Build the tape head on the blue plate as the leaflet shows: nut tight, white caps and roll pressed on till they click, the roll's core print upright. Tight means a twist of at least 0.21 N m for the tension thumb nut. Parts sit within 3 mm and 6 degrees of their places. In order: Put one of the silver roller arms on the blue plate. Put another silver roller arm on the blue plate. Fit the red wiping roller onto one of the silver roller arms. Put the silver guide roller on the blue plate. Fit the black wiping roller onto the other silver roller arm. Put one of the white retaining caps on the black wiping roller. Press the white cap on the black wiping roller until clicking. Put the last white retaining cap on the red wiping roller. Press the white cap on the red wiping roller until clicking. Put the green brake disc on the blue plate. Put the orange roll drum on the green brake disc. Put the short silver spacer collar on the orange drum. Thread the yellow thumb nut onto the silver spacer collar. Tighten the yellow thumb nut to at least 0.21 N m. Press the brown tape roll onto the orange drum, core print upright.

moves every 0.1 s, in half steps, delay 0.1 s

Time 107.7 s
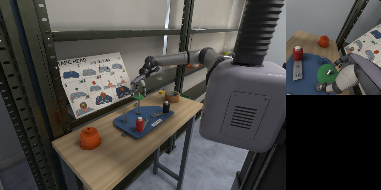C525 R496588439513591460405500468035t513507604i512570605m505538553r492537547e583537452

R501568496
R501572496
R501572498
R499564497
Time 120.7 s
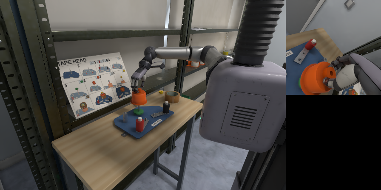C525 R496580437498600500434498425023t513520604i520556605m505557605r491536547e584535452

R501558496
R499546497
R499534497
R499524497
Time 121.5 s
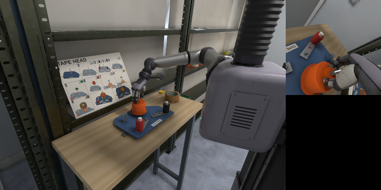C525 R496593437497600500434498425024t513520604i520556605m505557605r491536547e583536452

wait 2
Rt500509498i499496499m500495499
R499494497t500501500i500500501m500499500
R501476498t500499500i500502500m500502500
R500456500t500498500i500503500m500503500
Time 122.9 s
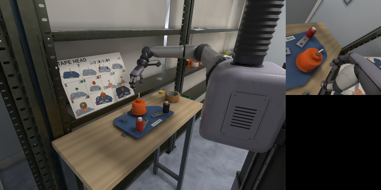C525 R493582458499600500434499425041t512513604i520566606m505566606r492534554e577533453

R492606548r500500501
R497600527
R499580510
R501560503
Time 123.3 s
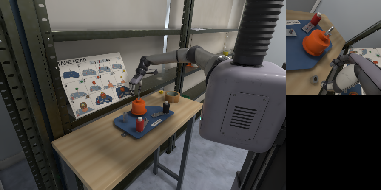C525 R492598467500600499434499425041t512512604i520566606m505566606r492534555e568535453

R501536498
hold
hold
hold
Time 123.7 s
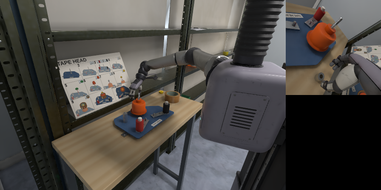C525 R492605467500600500434500425041t512512604i520566606m505566606r492534555e566538453

R501498498
hold
R501506498t500502500i500499500m500499500
R500520500t501508499i500496499m500496499r500500499
R502534501501500498500t500502500i500499500m500498500r500500501
R502544501t500508499i500495499m500495499r500500499
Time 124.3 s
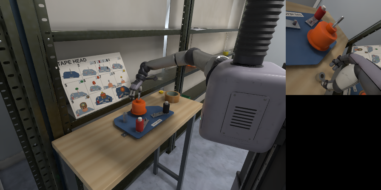C525 R492606467500600500434500425035t513516604i520564605m505563605r492534555e566538453

R501544498t500500501i500498500m500499500r500500501
R501538496t500505499i500497499m500497499r500500499
R499526497t500498500i500500501m501501500r500500501
R501514498t500498500
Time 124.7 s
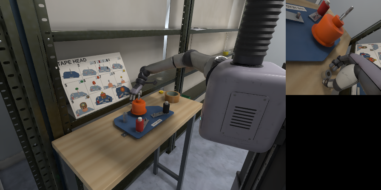C525 R492613467501600500434500425029t513520604i520561605m505561605r492534555e564540453

Rm500501501
hold
hold
Rt500504500i500494499m500496500
R501500498i500493500m500495500
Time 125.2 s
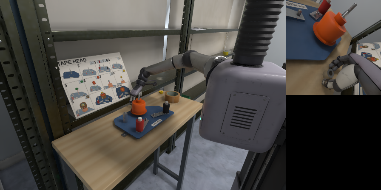C525 R492615467501600500434500425032t513517604i520562606m505562605r492534556e563541453

Ri500493500m500495500
Rt500504500i500495500m500495500
Ri500493500m500495500
Rt500503501i500494500m500494500
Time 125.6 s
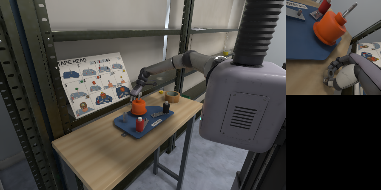C525 R492615467501600500434500425020t513522604i520553606m505555606r492534556e563541453

Rt500499500i500499499m500494499
Ri500500499m500494500
Rt500506499i499495499m500499499r500500499
Rt501512498i499493499m500498499r500500498
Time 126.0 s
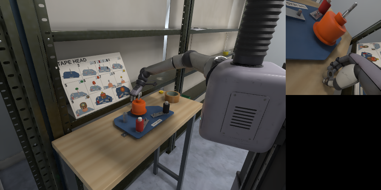C525 R492615467501600500434500425018t513520605i520551605m505550606r492534556e563541453

R501488498t500508498i500495499m500500498r500500497
R501468498t500508498m500498499
R499442496t501509498i499495498m500497498r500500498
R500414494i498494498r500500498
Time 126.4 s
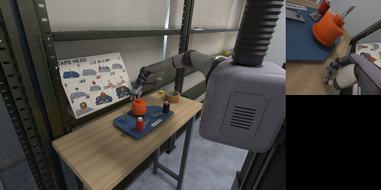C525 R492612467501600500434500425016t512523604i521550606m505552605r492534553e563540453

R502390488r500500498
R504372480t501510498r500500498e544468500
R506368462r500500498e553474499
R510374440t502511497r500500498
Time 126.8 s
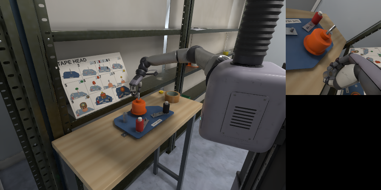C525 R492595466500600500434500425015t512523605i520550606m505551605r492534551e568535453

R514392414500500500500t502512497i499493498m500496499r500500498
R515416391i499492498r500501498
R519440382
R517458387m500495498
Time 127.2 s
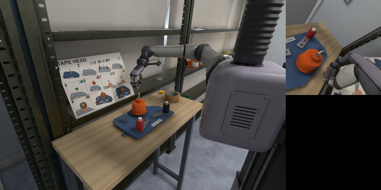C525 R494579452500600500434500425015t513523605i520550606m505552605r492535548e577533453

R514476410
R508496437i498492497r500501499
R505508466
hold
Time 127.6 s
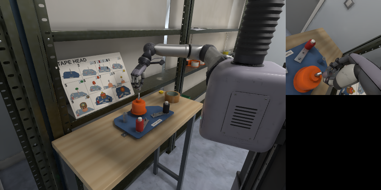C525 R496575439500600501434501425015t513523605i520549606m506551605r492535547e583533452

hold
R499500496
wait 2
R499500497
R497502497496500499500
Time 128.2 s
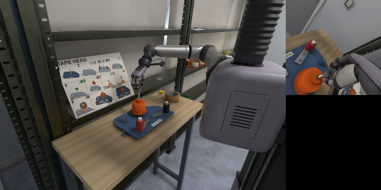C525 R496576438500600500434500425015t513523605i520549606m506551605r492536547e583534452

R495506496493500496500
R495510496
R497512497
R499512497
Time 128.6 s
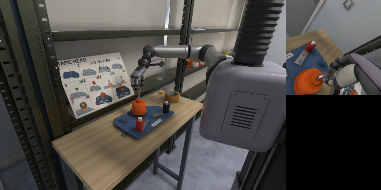C525 R496577437502600497434499425015t513523605i520549606m506551605r492536547e582533452

R501512498
R501512498
R501514498
R501514498
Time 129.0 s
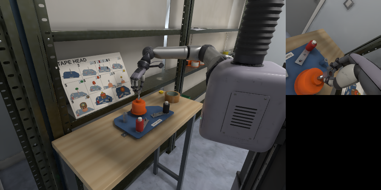C525 R496579437502600497434499425015t513523605i520549606m506551605r492536547e581534452

R501512498t502512497m499496499
R499512497
R499512497
R499512497
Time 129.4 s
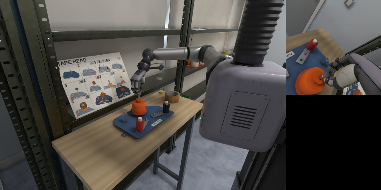C525 R496582437502600497434499425015t513523605i520550606m505551605r492536547e582534452

R501512498
R501512498
R501514498
R501514498
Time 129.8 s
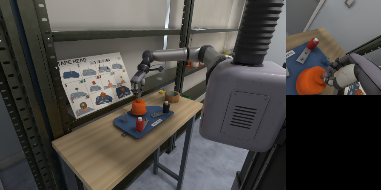C525 R496584437502600497434499425015t513523605i520550606m505551606r492536547e581534453

R499514497
R499512497
R499512497
R499512497
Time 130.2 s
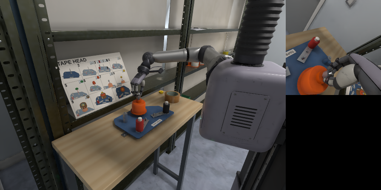C525 R496586437502600497434499425015t513523605i520550606m505551606r492536547e581535453

R499512497
hold
R499504497i498491497m500497499
hold
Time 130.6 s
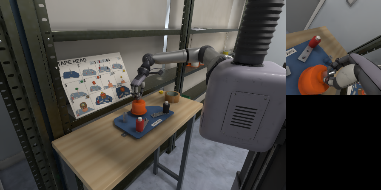C525 R496588437502600497434499425015t513523605i520549606m505551605r492536547e581535453

hold
Rt500506498i499495498m500499499
R499496497t500501500i501500500m500499500
R501478498t500499500i500502500m500502500
R502458501500502500500t500498500i500503500m500503500
R508436513500508500500t500497500i500504500m500504500
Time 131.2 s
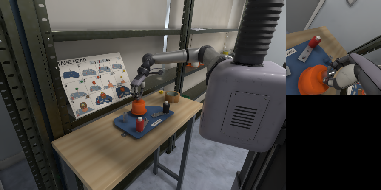C525 R496588437502600497434499425017t513521605i521551606m505551606r492536547e581535453

R515430530500516500500t500493500i500511500m500509500r500499502
R531450559500528500500t500486500i500518500m500516500r500499504
R542480582502538501500t500490500r500498506
R553510600503546499500i500508499r500499505
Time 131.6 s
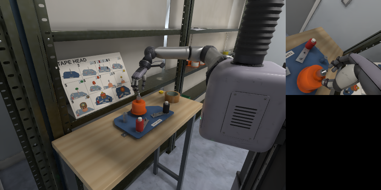C525 R498578442502600497429499430034t513514605i520561606m505561606r492535549e585535452

R555528607503550499500t500499499r500499504
R557536608503552499500r500500503
R556538610503552499500m501500500
R557538608503552499500
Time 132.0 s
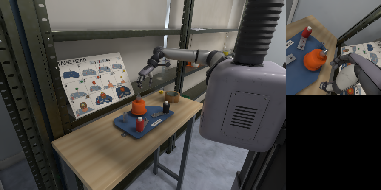C525 R506581458501600497413500451048t513509604i520569605m505570606r492534554e594541450

R556538610502552501500
R556538610502552501500
R556538610503552499500
R556538610503552499500
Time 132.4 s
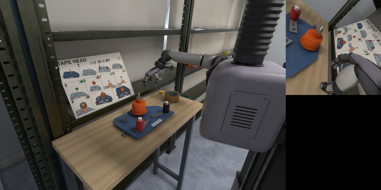C525 R515587476500600497402500478048t513509604i520569605m506570606r492534555e601546447

R556538610503552499500
R556538610503552499500
R554536609503552499500
R555536607504550499500
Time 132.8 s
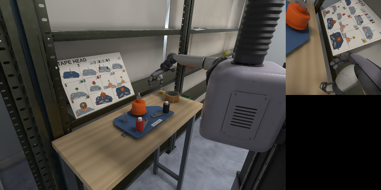C525 R524594494500600498400500507048t513509604i520569605m506570606r492534555e602547446

R552536604504548499500
R548534594504544499500
R540530581502538501500
R528530556502528501500
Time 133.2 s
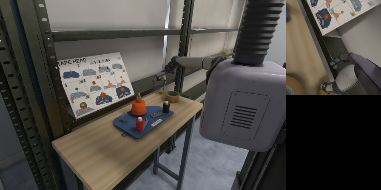C525 R533600511500600499406501533048t513509604i520569605m506570606r492534555e600546448

R515528530
R506522513503508499500
hold
hold
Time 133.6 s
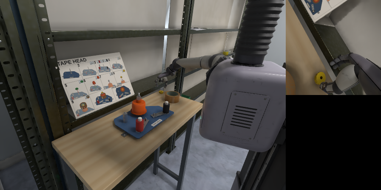C525 R536605518500600499410500544048t513509604i520569605m506570606r492534555e596544449

hold
hold
R501512498t500503500i500499500m500498499
R503526499t500508500i499496500m500496499r500500499
R503540499500498500500t500503501i500499500m500499500r499500500
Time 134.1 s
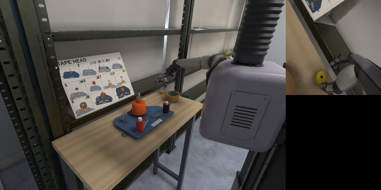C525 R536606519500600500411500545047t513509604i520569605m506569605r492534555e596544449

R503546499t500506500i500497500m500497500r500500499
R501542498t500498500i500499500m500500501r500500501
R501532498i500499500
R501520498i500501500m500501500
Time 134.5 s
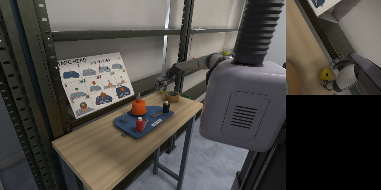C525 R537613519500600500410500544039t513515604i520566605m506566605r492534555e593543450

hold
R499502496
hold
hold
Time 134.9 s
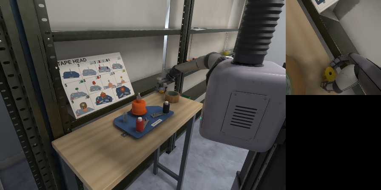C525 R537615519500600500410500544043t513512604i520567605m506567605r492534556e591542451

hold
Rt500505500i500495500m500495500
R499498497
Rt500505500i500495500m500495500
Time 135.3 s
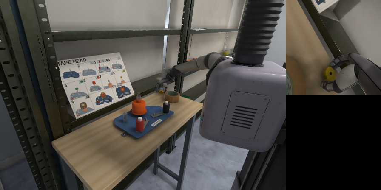C525 R537615519500600500410500544038t513514604i520565605m506565605r492534556e591542451

Rt500504500i500495500m500495500
Rt500504500i500495500m500495500
Ri500495500m500495500
Rt500499500i500495500m499500500
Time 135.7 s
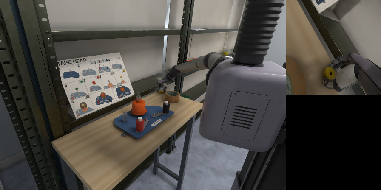C525 R537616519500600500410500544029t513518604i520559605m506559605r492534556e591542451

Rt500502500i500499500m500499500r500500499
Rt500508499i499498499m500497499r500500498
Rt501512498i499497499m500495499r500500497
R499488496t501507499i499498499m500497499
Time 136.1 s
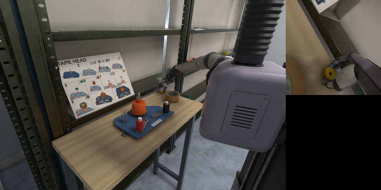C525 R537615519500600500410500544027t513519605i520558605m505558605r492534555e591542451

R499472496t501507499i500497500r500500498
R493452483500490500500i500496499r500500498
R482438460500474500500t500509498i500495499m500495498r500500498
R471432435500456500500i499494499r500500498
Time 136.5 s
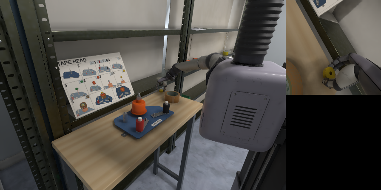C525 R536611518500600500409500542027t513519605i520558605m505558605r492534552e593543450

R459434415502440501500r500500498
R452440399500428500500t500511498m500494499r500500498
R448448392500422500500t501512498i499494499r500501498
R445452389500418500500t501512497r500501498
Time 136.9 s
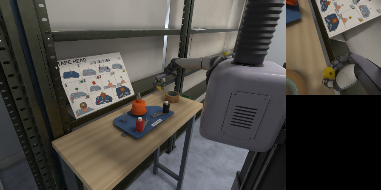C525 R530601505500600500401500511026t513519604i520558606m506558605r492534549e599545448

R445454387500418500500i499494498
R443454386500418500500m499494498r500501499
R445454387498418499500
R443454386497418501500
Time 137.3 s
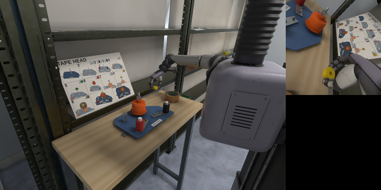C525 R521594488500600501406500467026t513519604i520558605m505558606r492535548e598545448

R445456387497418501500
R445456387498418499500
R445456387498418499500
R445454387500420500500
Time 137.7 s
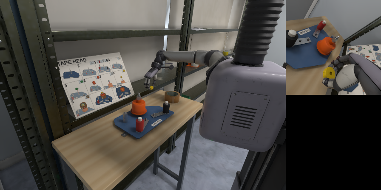C525 R513587470500600500430500429026t513519604i520558605m505557606r492536547e591540451

R445456387500420500500e425460511
R447456389500420500500
R448458392498422499500
R452462399498428499500
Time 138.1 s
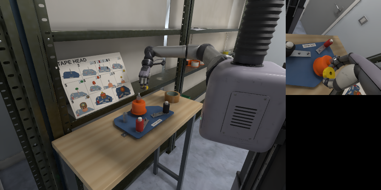C525 R504580453500600501468500405026t513519604i520558605m505557606r492536547e580533452

R456468411498436499500
R467482430500450500500
R480498453500468500500
R490508473
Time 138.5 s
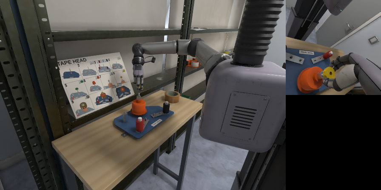C525 R497576439500600500501500400026t513519604i520558605m505557606r492536547e567526452

R496508488499494502500
hold
hold
hold
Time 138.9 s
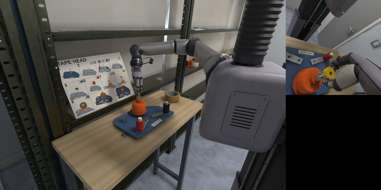C525 R496577437499600500506500400026t513519604i520558605m505557606r492536547e564526451

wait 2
R502502501
R503506503
R503510503
R502510501
